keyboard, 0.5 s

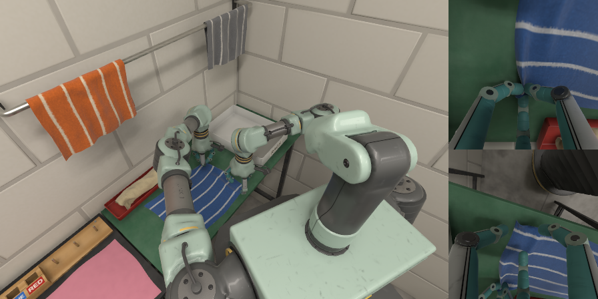R 42 771 563, -5 100 2, -77 -2 -63, 55, tips 0 -35 146, 31 18 147, -31 18 147. L -109 789 689, 0 99 -10, 2 -10 -99, 1, tips 0 9 143, 7 -3 142, -7 -4 142. Base. Camera 1625, -2 72 70, 100 3 0

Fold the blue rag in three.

R> d2 f1 w2 k1 e18 l2 x1 L> z26
